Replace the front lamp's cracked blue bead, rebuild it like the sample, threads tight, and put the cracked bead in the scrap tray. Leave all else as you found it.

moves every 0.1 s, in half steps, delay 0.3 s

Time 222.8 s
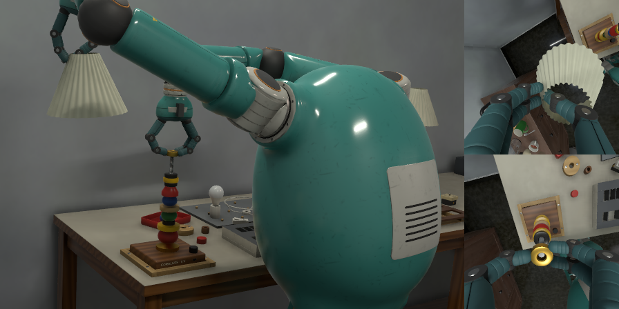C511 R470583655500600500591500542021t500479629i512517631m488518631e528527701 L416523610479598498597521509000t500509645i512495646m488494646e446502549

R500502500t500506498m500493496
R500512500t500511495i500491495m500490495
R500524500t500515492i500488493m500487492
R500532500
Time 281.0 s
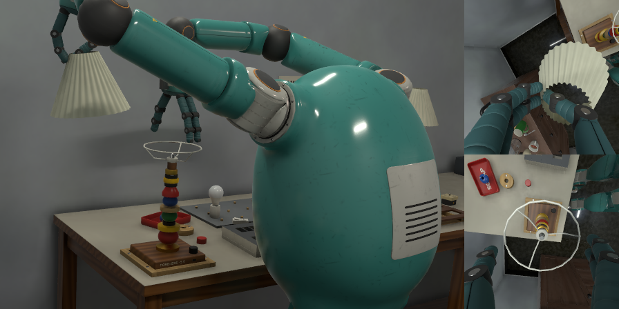C511 R470568655500600500569500428126t500425646i512575647m488574647e530513699 L416523610479598498597521509000t500508645i512494647m488494647e446503549

R524498578500520500500t500507499i500490499m500490499
R527498585500522500500t500506500i500489500m500489500e545496553
R526500586500522500500t500506500i500488500m500488500e547496550
R527504587500522500500t500506500i500488500m500488500e549502549
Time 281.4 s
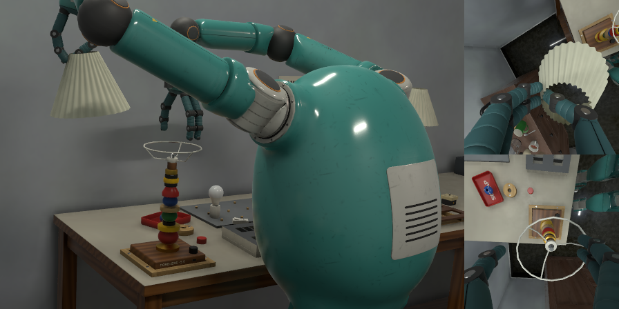C511 R473568665500600500562500421105t500438646i512560647m488560647e534513705 L416523610479598498597521509000t500508645i512494647m488494647e446503549

R528512590500520500500t500507500i500488500m500488500e549508549
R528524593500524500500t500508500i500490500m500490500e548514546
R527538592500528500500t500509500i500495500m500495500e547522545
R527550592500530500500t500509500i500497500m500496500e546524542
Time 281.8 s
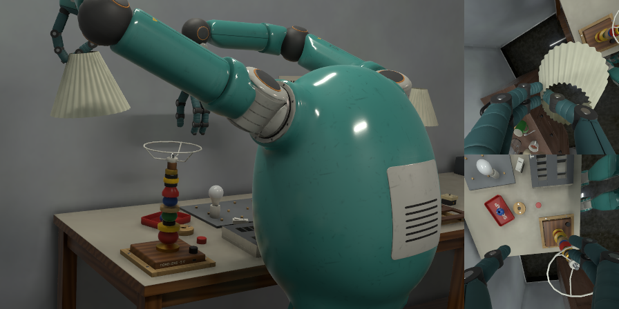C511 R479569684500600500548500412084t500445646i512546647m488546647e544513716 L417523610479598498597521509000t500508645i512494647m488494647e446502549

R529564591498532499500t500509500m500498500 Lt500494497i500506497m500506497
R527566595500532500500t500499500i500497500m500497500
R527568597500532500500t500503500i500494500m500494500
R529572599500532500500t500501500i500499500m500499500
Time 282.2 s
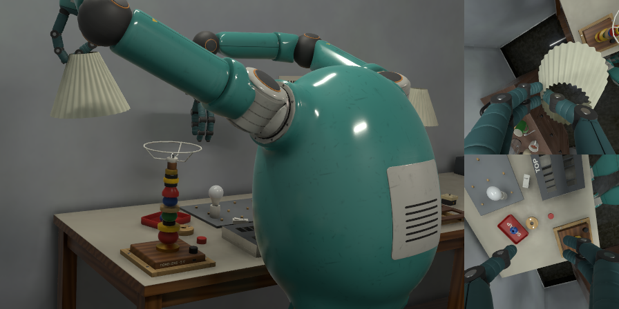C511 R484576701500600500532500405068t500454646i512540647m488540647e555517726 L416524610479598498597521509000t500508645i512494647m488494647e446503549

R529570596500532500500t500506500i500498500m500498500e536532522
R527566592502530501500t500503500i500502500m500503500e531528515
R524558582502526501500i500502500
R519546561500524500500m500502500
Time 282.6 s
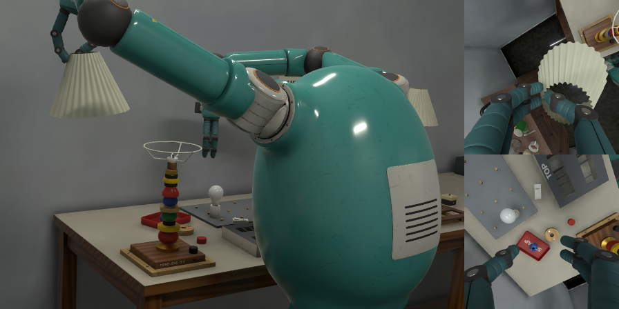C511 R491593725500600499505499400060t500458646i512536647m488536647e564526734 L417523610479598498597521509000t500509645i512494646m488495647e446503549

R513536542500522500500
R508538536502514501500
R509548532
R506550522
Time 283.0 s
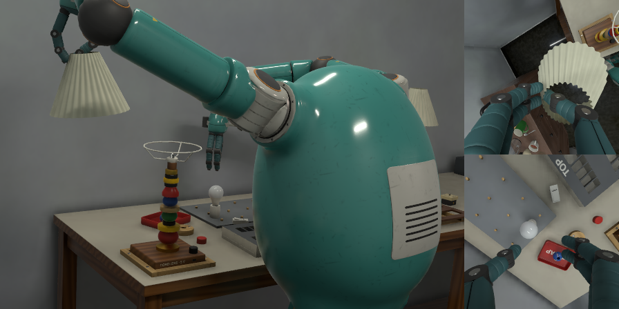C511 R496605741500600499485499401060t500461646i512537647m488538647e569532736 L417523610479598498597521509000t500509645i512494646m488495647e446502549

R503542512500500500500
R501524506
R500508500
hold
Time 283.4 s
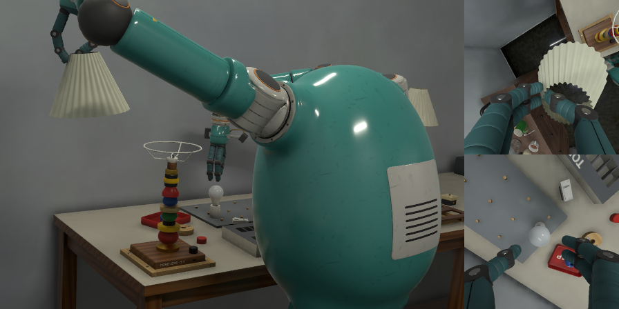C511 R498615747500600500481500402060t500461646i512538647m488538647e570538737 L417523610479598498597521509000t500509645i512494646m488495647e446503549

hold
R500518500
R502536501
R503550500e492520497
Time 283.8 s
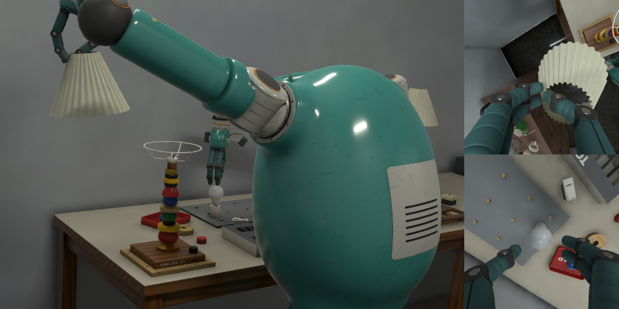C511 R498617747500600500481500402060t500461646i512538647m488538647e570540737 L417523610479598498597521509000t500509645i512494646m488495647e446502549

R502552501e491520496
R500552500e491526496
R500554500t500504500i500496500m500496500
R500544500t500512500i500488500m500488500
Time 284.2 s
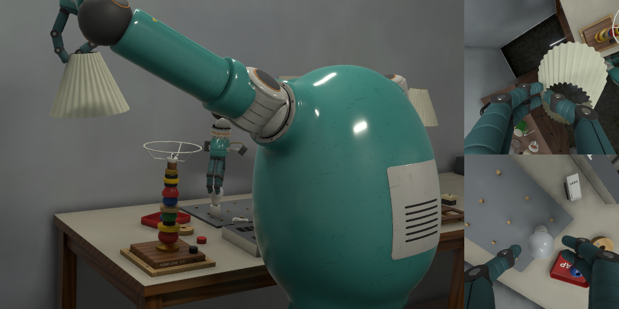C511 R498625747500600500481500402060t500461646i512538647m488538647e569543737 L417523610479598498597521509000t500509645i512494646m488495647e446502549

R500532503t500512500i500488500m500488500
R500526500t500502500i500499500m500499500
R500522500t500508498i500494499m500494499
R500518500t500504500i500496500m500496500
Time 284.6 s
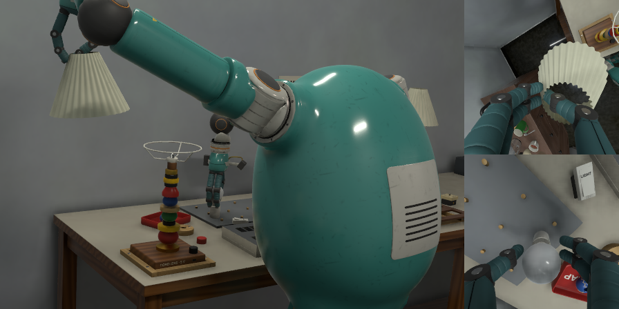C511 R499635747500600500481500402047t500467646i512532647m488532647e567549736 L416523610479598498597521509000t500509645i512494646m488495647e446502549

R500516500t500510497i500492498m500492498 Lt500492497i500504498
Rt500517494i500486496m500486496
Rt500503499i500497499m500497499
R498500499t500495502i500500501m500503501
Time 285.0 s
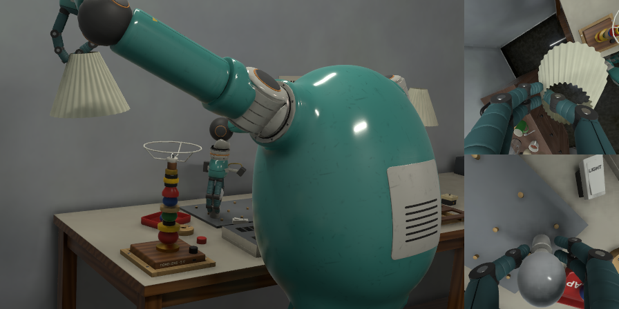C511 R499640747500600500481500402034t500474645i512526646m488525647e567552735 L416523610479598498597521509000t500509645i512494646m488495647e446502549

Rt500499501i500501501m500499500
Rt500511497i500492498m500491498
Rt500522492i500484495m500483495
Rt500522491i500484494m500483494
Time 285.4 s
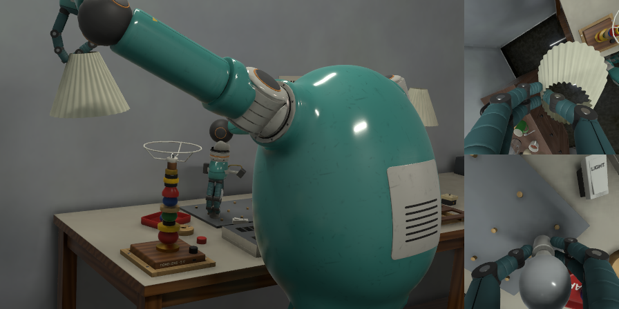C511 R499640747500600500481500402025t500479644i512520645m488522645e566553735 L417523610479598498597521509000t500509645i512494647m488494647e446502549

Rt500521491i500483494m500482494
Rm500482494
hold
hold
R500488500
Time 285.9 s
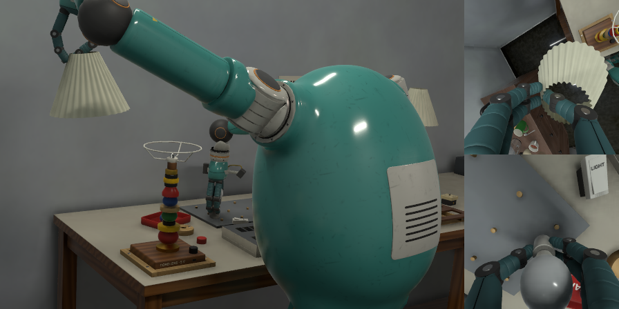C511 R499641747500600500481500402019t500482644i512518645m488520645e566553735 L416523610479598498597521509000t500508645i512494647m488494647e446502549

R500474500
R500454500
R500438497
R497430488e505454506
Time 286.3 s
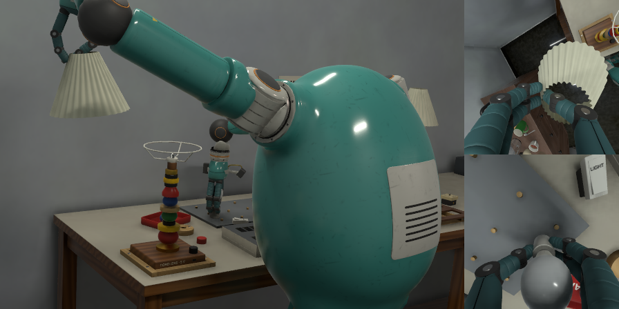C511 R499640747500600500481500402019t500482644i512518645m488519646e567552735 L416523610479598498597521509000t500508645i512494647m488494647e446502549

R493432475500496497500
R493448470501480498500
R491462468500460500500
R486456455500446500500
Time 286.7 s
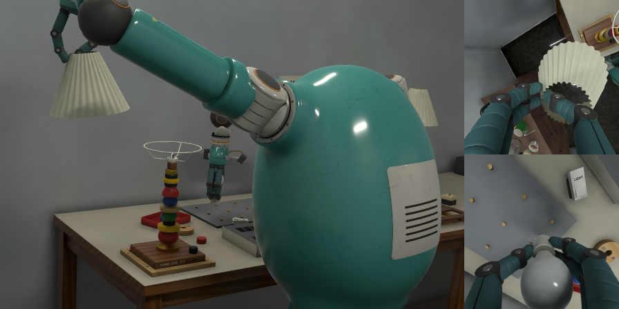C511 R498629746499600500481500402019t500482644i512518645m488519646e568545736 L417523610479598498597521509000t500508645i512494647m488494647e446502549

R479438437500440500500
R477424421500432500500
R474418411500426500500e474454485
R473414408501424498500e465450479
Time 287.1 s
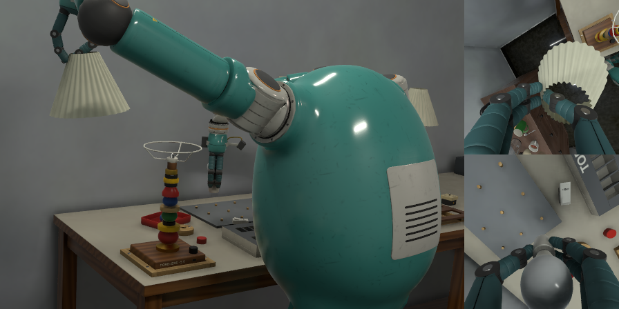C511 R496619740500600500501500400019t500482644i512518645m488519646e568539736 L416523610479598498597521509000t500508645i512494647m488494647e446503549

R472414410501422498500e462454477
R472414410498422499500e459460475
R472414410498424499500e457462468
R472412410500424500500e455460464
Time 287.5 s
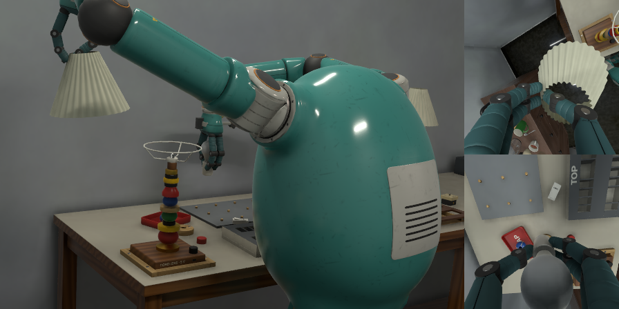C511 R490599720500600501557501418019t500482644i512518645m488519646e563530733 L417523610479598498597521509000t500508645i512494647m488494647e446502549

R474416411500424500500e455462459
R479434425501428498500e459472462
R481440439502434501500e466474465
R483456442500444500500e467482468
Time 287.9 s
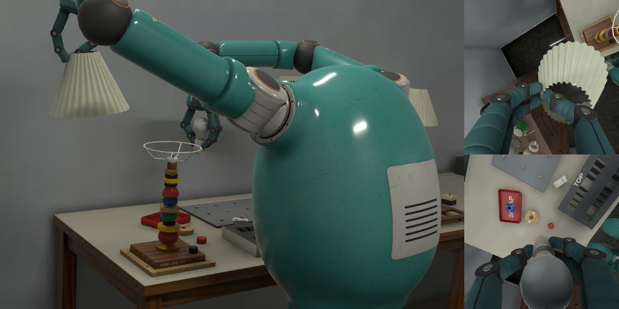C511 R484580700499600500593500463019t500482644i512518645m488519646e554520727 L417523610479598498597521509000t500508645i512494647m488494647e446502549

R481460439500454500500e465482464
R476466425500466500500e457482453
R471472409500476500500e451484441
R470484403500480500500e450488436
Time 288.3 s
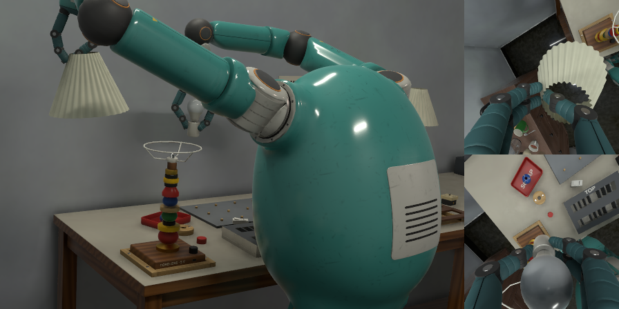C511 R480568687500600500600500507019t500482644i512518645m488519646e546515719 L416523610479598498597521509000t500508645i512494647m488494647e446503549

R472494407500480500500m500481493e453494435
R477512423500484500500e462504447
R483526445499488502500
R490536473
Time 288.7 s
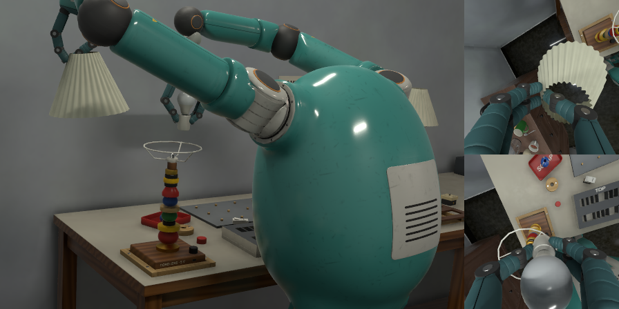C511 R473561667500600500595500532019t500482644i512518645m488519646e536512707 L416523610479598498597521509000t500508645i512494647m488494647e446503549

R496540492500498500500
R500534500
R502522501
R502512501
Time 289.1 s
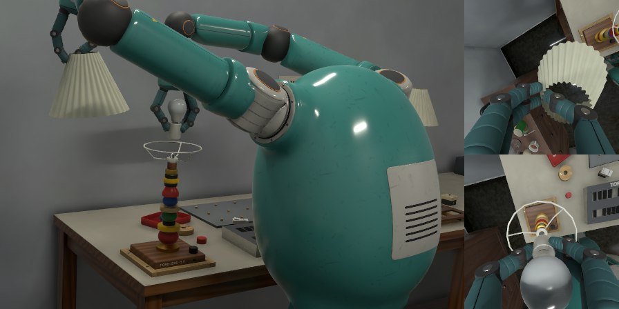C511 R470566654500600500591500541019t500482644i512518645m488519646e529514699 L416523610479598498597521509000t500508645i512494647m488494647e446503549

hold
hold
hold
hold
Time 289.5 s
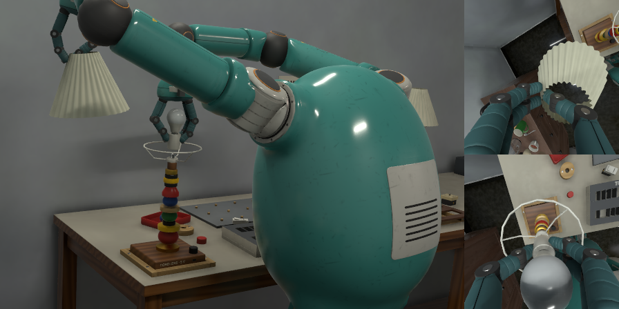C511 R470571654500600500591500541019t500482644i512518645m488519646e529517699 L416523610479598498597521509000t500508645i512494647m488494647e446503549

R500504500
R500506500
R500506500
R500504500
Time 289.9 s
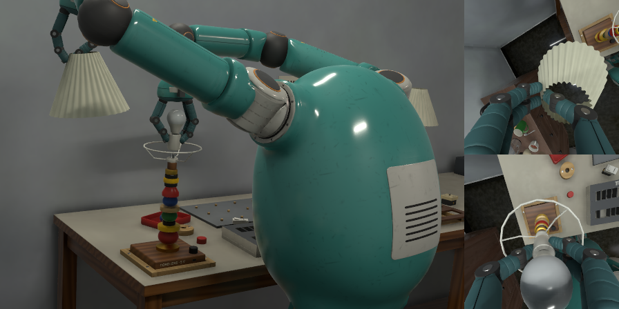C511 R470572654500600500591500541019t500482644i512518645m488519646e529517699 L416523610479598498597521509000t500508645i512494647m488494647e446503549

R500504500
R500504500
R500506500
hold
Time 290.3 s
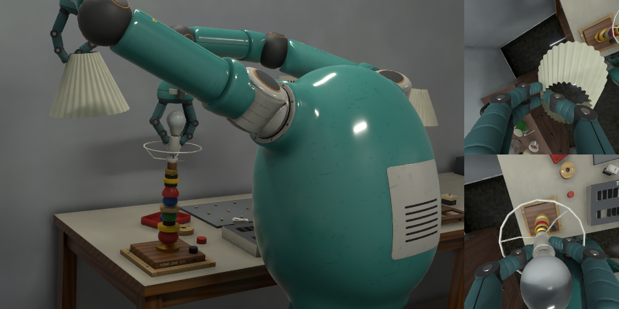C511 R470573655500600500591500541019t500482644i512518645m488519646e529518700 L416523610479598498597521509000t500508645i512494647m488494647e446503549

R500504500
R500504500
hold
R500500500
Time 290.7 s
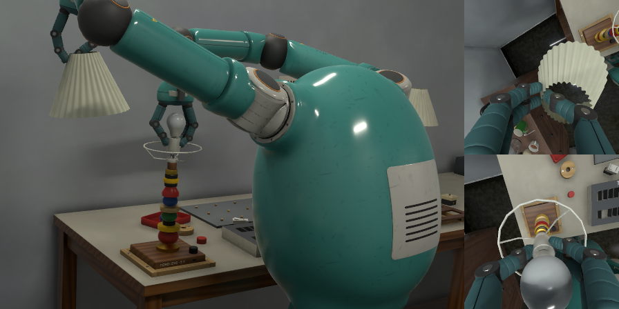C511 R470574655500600500591500541019t500482644i512518645m488519646e529518700 L416523610479598498597521509000t500508645i512494647m488494647e446503549

hold
hold
hold
hold
hold
